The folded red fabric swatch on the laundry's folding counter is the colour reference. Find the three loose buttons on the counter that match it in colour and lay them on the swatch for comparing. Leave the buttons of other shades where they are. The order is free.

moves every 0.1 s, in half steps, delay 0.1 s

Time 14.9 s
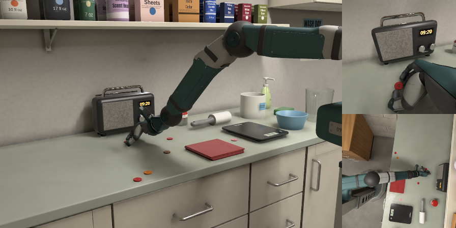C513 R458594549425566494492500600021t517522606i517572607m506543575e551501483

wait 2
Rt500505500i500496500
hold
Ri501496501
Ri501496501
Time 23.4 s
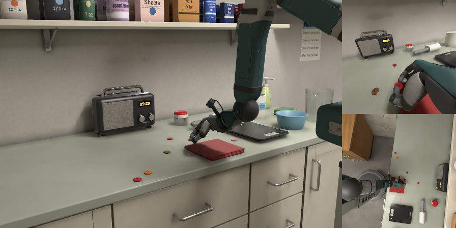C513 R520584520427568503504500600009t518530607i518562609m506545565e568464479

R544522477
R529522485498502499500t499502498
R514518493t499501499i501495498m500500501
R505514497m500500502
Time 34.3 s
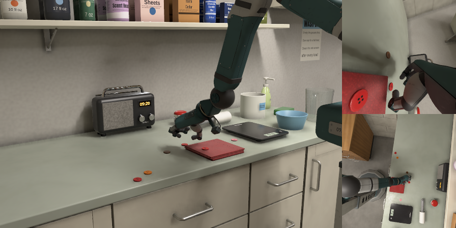C513 R515586534504581558402494516021t517522607i517573607m506544574e566462477

R497508503509488489500
R499506502
R500504503501498498500
R500504503
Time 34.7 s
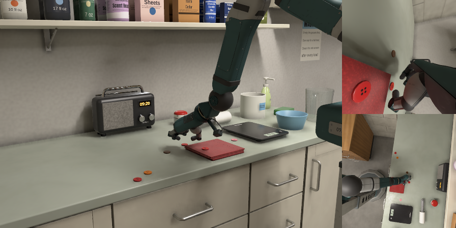C513 R514587535505577564400499508021t517522607i517573607m506544574e565463477

hold
R500500500500500500500
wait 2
R498508514500502500500
R496516526
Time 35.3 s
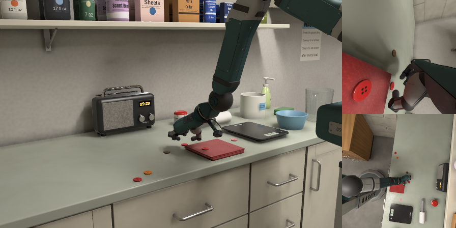C513 R514588535505577564400500508021t517522607i517573607m506544574e565464478

R495520524500502500500
R497520516500502500500
R499518507
R500514503
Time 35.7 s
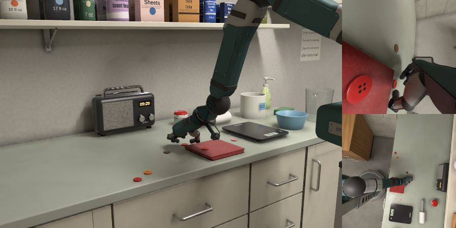C513 R513592540506577564400500510021t516522607i517573607m506544574e564468480

hold
hold
hold
hold
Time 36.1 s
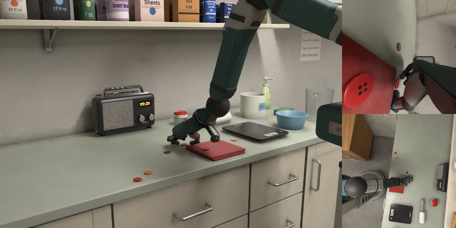C513 R513593540506577564400500510021t516522607i517573607m506544574e564470481

Rt501505500i500495501
hold
hold
Ri501495500
Ri501494500
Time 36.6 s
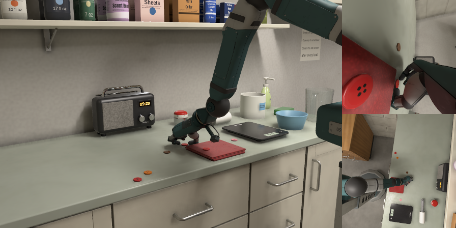C513 R513593540506577564400500510015t517526607i517568608m506544574e564470481

Rt500497500
Rt500496500i501495500
Ri501495500
Ri501495500
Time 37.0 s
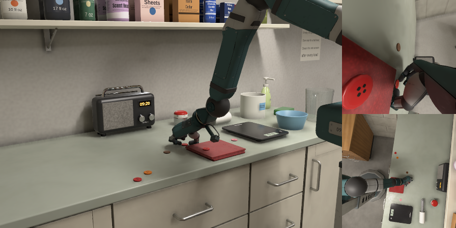C513 R513593540506577564401500510014t517524607i518563608m506544574e564470481

Ri500495500
Ri500495500
Ri500495500
Ri501495500
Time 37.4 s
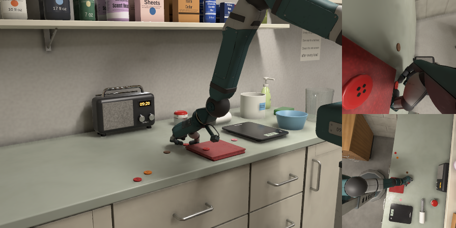C513 R513593540506577564401500510012t517523607i518557608m506544574e564470481

Ri501495500
Rt500501500i500499500
Rt500504499i500498498m500500498
Rt500505499i500497498m500500497
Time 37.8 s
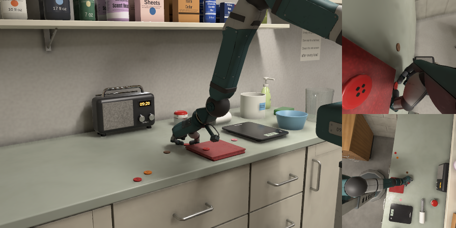C513 R513593540506577564401500510012t517523607i519555608m506544574e564470481

Rt500504498m500500497
Rm500500497
Rm500500497
Rm500500497
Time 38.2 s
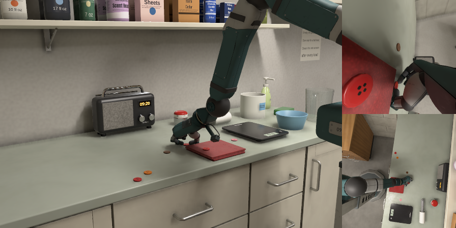C513 R514593540506577564400500510011t517525607i518557608m507544570e564470481

hold
Rm500500497
R500500500
R500492500
R504478498m500501498
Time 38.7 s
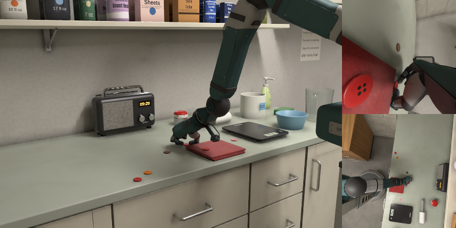C513 R513593540506577564400500510011t517525607i518557609m507544566e564469481

R511460494t500501499i501496498m500500499
R526454483503500500500t500500499m500500501
R546460468
R562472456501502498500m500500502
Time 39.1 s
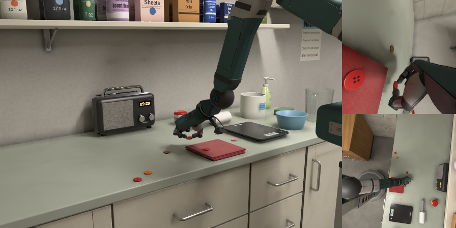C513 R517585537506576565400500510011t517524607i519557609m507544566e567463478

R572488451t500501499
R570502452502504501500t500502499
R562514459i501496497
R547524470501502498500m500500499
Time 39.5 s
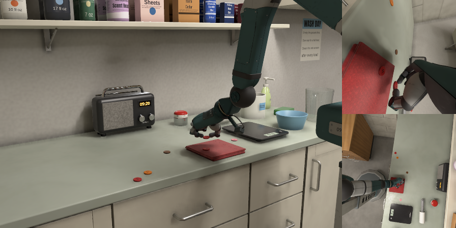C513 R532583526507575565401499512011t517524607i519556609m507544567e572455475

R530528481t500503499i501495497
R516526490t500502499i500496498
R507520498m500500501
R503510500
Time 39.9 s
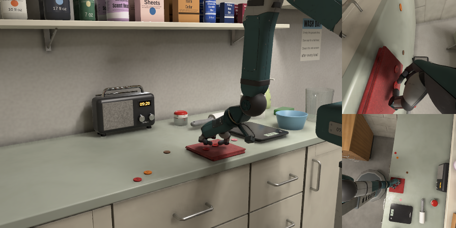C513 R537588522508575566401500512011t517525607i518557608m507544566e571458477

R500504500
hold
hold
hold
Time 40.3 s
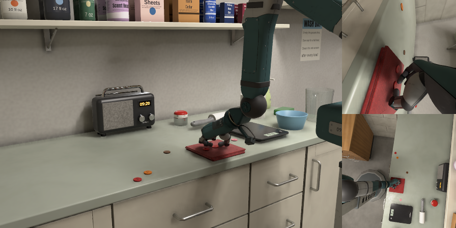C513 R537589522508575566401500512010t517525607i518556608m507544567e570459478

R500500500t500501499i500498499
Rt500501500i500499500
R500498500t500498500i500502500
R500494500t499495500i499504500
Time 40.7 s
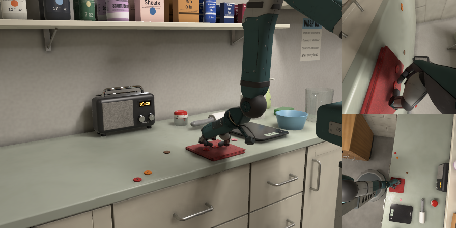C513 R537589522508575566401500512011t517525607i518557609m507544567e570459478

R498488499497504503500t499491500i498516499m500500502
R495480496492508509500t499495500m500499503
R486476485487512515500t500501499m500499505
R475476473482514521500m500500504
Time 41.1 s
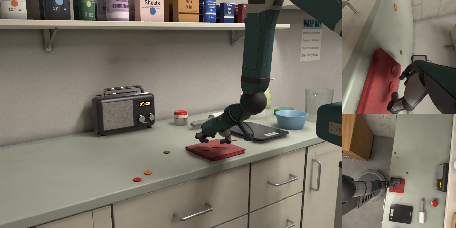C513 R537586521507578562401496517025t516518607i517571608m507544570e572457476

R468482464478514523500t501503500m500500503
R462488459478514523500
R458492456478512523500t500501500
R457494455476512522500m500500501
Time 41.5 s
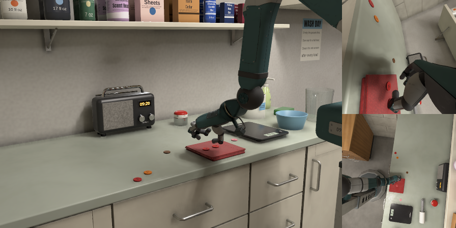C513 R529582513499587548406483528022t517521607i517573608m507543573e571453471

R457496455476512522500
R457498455476512522500
R458500453475512520500
R458500453475512520500
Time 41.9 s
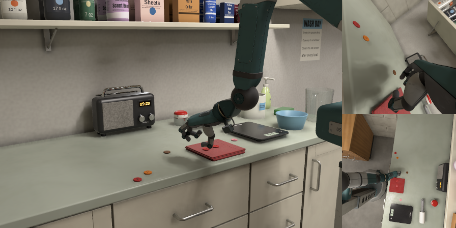C513 R520582503488594532412475541021t517522606i517573608m507543574e568453467

R457500455475512520500
R457502455473512519500
R458504453472512518500
R458504453472512518500
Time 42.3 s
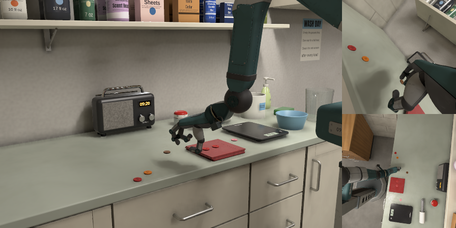C513 R510582493476596515421472554021t517522606i517573608m507543574e564454463

R458504453473512516500
R458504453473512516500
R458504453473512516500
R457506455473512516500
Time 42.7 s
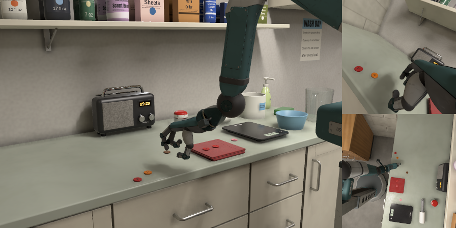C513 R501583483465594498430475567021t517522606i517573608m507543574e559456459

R457508455471512515500
R458508453470512514500
R458510453470512514500
R460512455470512514500
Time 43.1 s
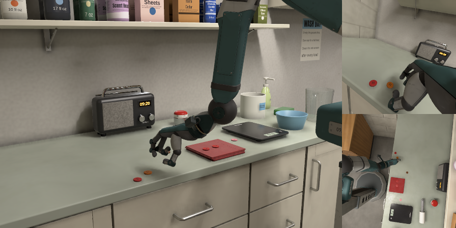C513 R491585473454587481439484577021t517522606i517573608m507543574e554459455

R463516460470514514500
R468516467471514512500
R476516476478510507500
R486514485486506504500
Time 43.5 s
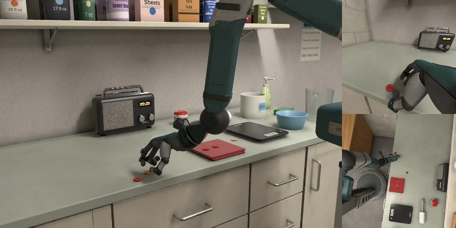C513 R483588464444577469448497585021t517522606i517573608m507543574e549464451

R494512492
R497508497499502502500
R498504499499500502500
R498502499
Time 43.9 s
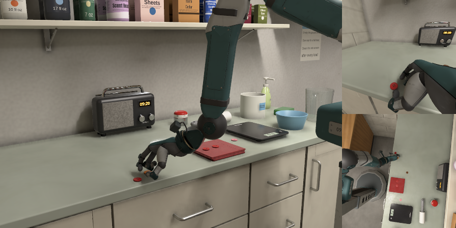C513 R482590463442574467450500587021t517522606i517573608m507543574e546467451

R500500500500500500500
R500500500
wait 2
R489504498
R480510496500498500500
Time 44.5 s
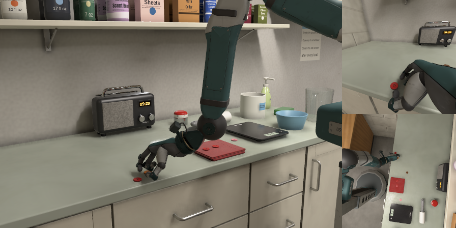C513 R481590462442574467450500587021t517522606i517573608m507543574e546467451

R481514497
R487516497
R494514498
R497508500
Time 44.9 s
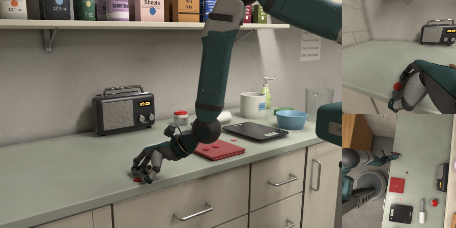C513 R478593462442574466449500586021t517522606i517573608m507543574e544470450

hold
R500502500
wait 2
Rt500505500i500495500
hold
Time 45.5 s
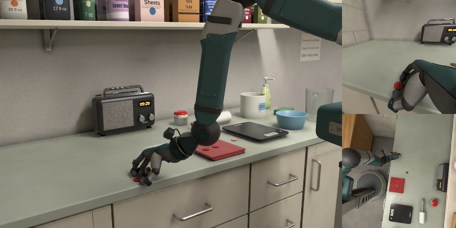C513 R477594462442574466449500586021t517522606i517572607m507543574e543471450

hold
Rt500502500i500495500
hold
Rt500497500i501496500
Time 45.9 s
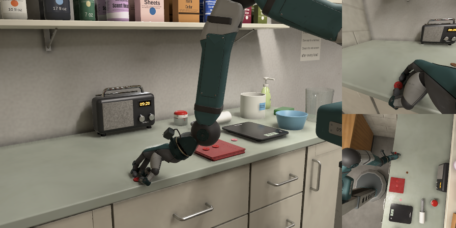C513 R477594462442574466449500586013t517526606i517566607m507543574e543471450

Ri500496500
Ri500496500
Ri500496501
Ri500496500
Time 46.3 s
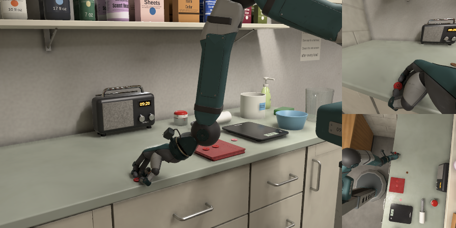C513 R477594462442574466449500586014t517524606i518561607m507543574e543471450

Ri500495500
R500502500500500500500i500495500
Ri500500501
Rt499503500i500499499m500500499
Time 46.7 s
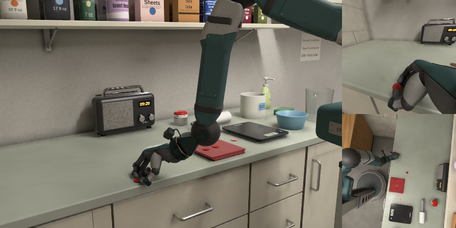C513 R477594462442574466449500586013t518523606i518557608m507543574e543471450

Rt500505499i501498498m500500497
hold
Ri501496498m500500497
Rm500500497
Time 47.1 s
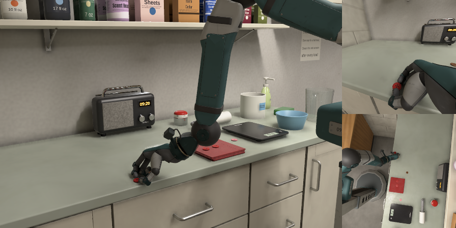C513 R478594462442574466449500586011t518525607i519559608m507543572e543471450

Rm500500497
hold
Rm500500497
R500496500
R500488500
R508478507500502500500t498502498m500501498
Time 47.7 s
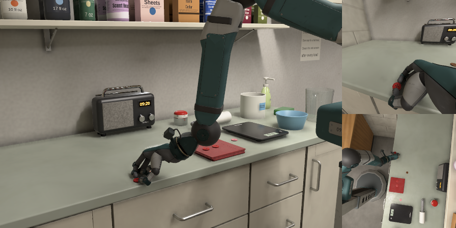C513 R478594462442574466449500586011t518525607i519559608m507544567e544471450

R518466516500504500500t498501499i500496499m500501499
R534464532500508500500m500500501
R550468549500514500500i500496498
R562476559499518502500t500501499m500500502
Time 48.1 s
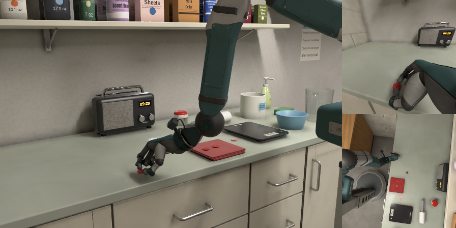C513 R482587466441574468452500588012t517525607i518559609m507544566e548465452

R571484564499520502500
R574490567500520500500
R575492570500522500500i501495498
R576494571502522501500t500502499
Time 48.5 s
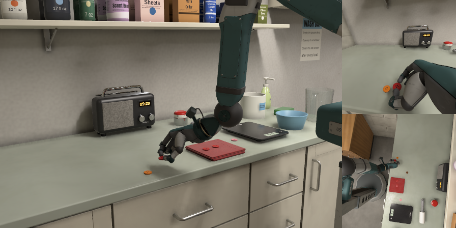C513 R496583479437574476465500594012t517525607i518559609m507544567e555460459

R576498571502524501500i501495497m500500499
R576500571500524500500t500503498m500500498
R576500571500524500500
R577502569500524500500m500500498
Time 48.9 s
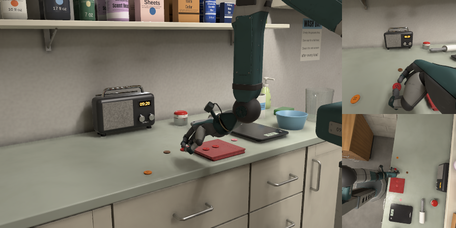C513 R512583494433573487482500598012t518525607i518559608m507544566e562459468

R576504571500526500500
R578508572500526500500
R578510572500526500500
R573512566500524500500
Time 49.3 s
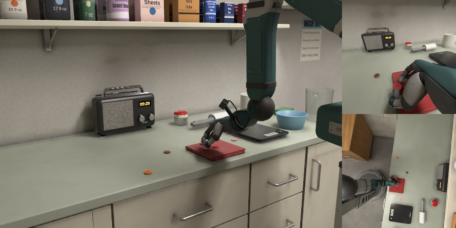C513 R529583509432573500500500600011t518525607i518559609m507544565e570459477

R564514558502520501500
R550518546503516500500
R538520533500512500500
R523518520500508500500t499501499i501496498
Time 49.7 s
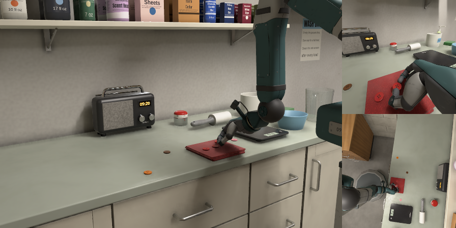C513 R542586522432572511515500599011t518525607i518560609m507544565e577463486

R512514510m500500502
R505510504
R502504501m500500502
Rm500500502
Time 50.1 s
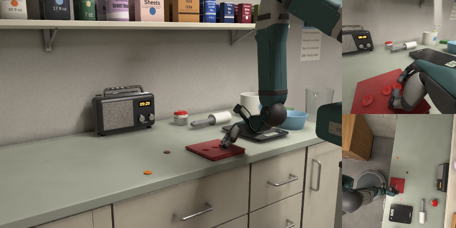C513 R545590524432572513519500598011t517525607i518559609m507544566e577466489

hold
hold
Rt499500499i500498499
R500498500t501500500i500499500m500500499
R500496500t500498500i500502500
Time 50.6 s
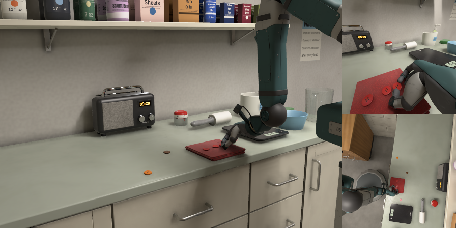C513 R545590525432572513519500598012t517525607i518559608m507544568e577466489

R500494500t500495501i500505500
R500486500t499492500i499514499m500500502
R501474498t499497499i498511499m500499504
R503456497t500501499m500499505
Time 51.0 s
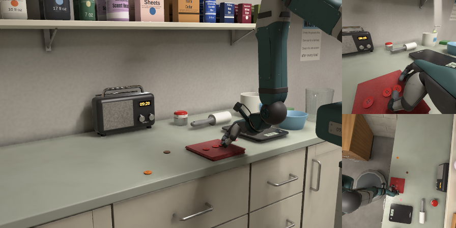C513 R545587525432572513519500598022t517519607i518568608m507544568e578464488

R504438495m499500504
R506430490t500502500m499500503
R510432485
R510444485
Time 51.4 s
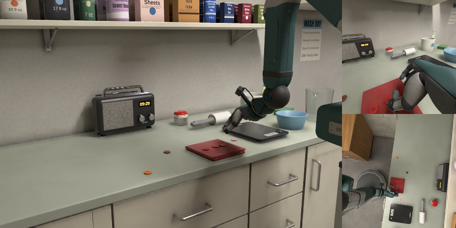C513 R546574523432572513519500598022t517521606i517572608m506543573e583453480

R507460485499500502500m500500501
R504480490
R501494496500500500500
hold
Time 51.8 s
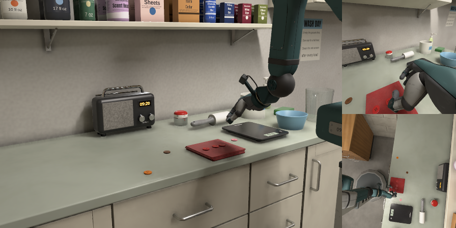C513 R548567520432572513520500598021t517522606i517572608m506543574e588444472

hold
hold
hold
hold
